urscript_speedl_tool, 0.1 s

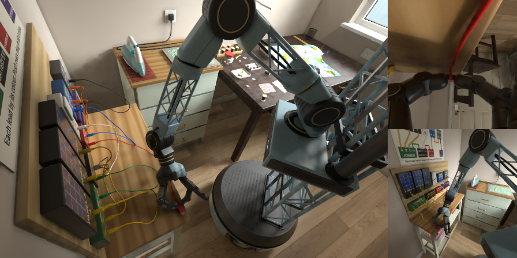R 21 762 266, 33 68 -66, 89 1 46, 8, tips 0 -19 158, 30 106 172, 0 12 160, -30 104 173. Base. Camera 1519, 8 75 66, 99 -10 0

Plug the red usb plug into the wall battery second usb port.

speedl(in_tool([-0.047, -0.001, -0.065, 0.00, 0.00, 0.00]), a=5)
rq_move(255)
set_thumb([0.000, -0.018, 0.012])
set_index([0.000, 0.017, -0.006])
set_middle([0.000, 0.031, 0.021])
set_ring([0.000, 0.000, 0.000])
set_base([0.000, 0.000, 0.00])
